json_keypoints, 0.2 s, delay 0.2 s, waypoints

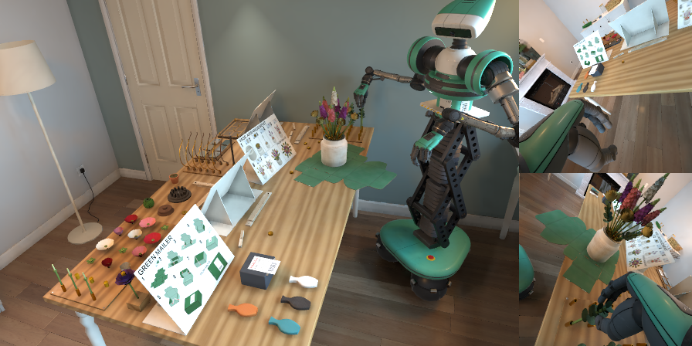R 125 -604 223, 0 0 -100, 89 46 0, 19, tips 15 30 124, 24 63 126, 6 64 125, -10 41 59, -21 40 53. L 418 319 325, 0 0 -100, -100 0 0, 28, tips 15 -25 124, 24 -68 126, 6 -69 125, -10 -40 66, -21 -39 60. Base. Camera 1466 1471 1152, -24 -83 -50, -94 32 -9
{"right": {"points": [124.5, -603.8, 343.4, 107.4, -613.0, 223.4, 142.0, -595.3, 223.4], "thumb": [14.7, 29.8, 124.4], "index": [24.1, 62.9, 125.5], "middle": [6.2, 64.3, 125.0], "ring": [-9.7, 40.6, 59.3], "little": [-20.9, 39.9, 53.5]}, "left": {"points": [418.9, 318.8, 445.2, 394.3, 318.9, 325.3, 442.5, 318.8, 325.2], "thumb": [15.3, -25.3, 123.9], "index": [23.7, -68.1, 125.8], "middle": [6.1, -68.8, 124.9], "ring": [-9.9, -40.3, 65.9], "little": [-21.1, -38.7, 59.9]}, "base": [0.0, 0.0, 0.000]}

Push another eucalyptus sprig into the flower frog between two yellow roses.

{"right": {"points": [124.8, -604.3, 349.1, 114.0, -609.7, 229.1, 135.4, -598.6, 229.1], "thumb": [16.4, 46.3, 119.5], "index": [22.5, 54.4, 122.8], "middle": [6.0, 59.2, 123.7], "ring": [-9.8, 42.0, 56.3], "little": [-20.9, 40.4, 51.5]}, "left": {"points": [419.3, 318.4, 445.5, 394.7, 318.6, 325.6, 442.8, 318.4, 325.4], "thumb": [15.4, -25.4, 123.9], "index": [23.7, -68.0, 125.8], "middle": [7.0, -68.0, 124.9], "ring": [-10.0, -41.2, 66.0], "little": [-20.8, -38.6, 60.0]}, "base": [0.2, 0.5, 0.000]}
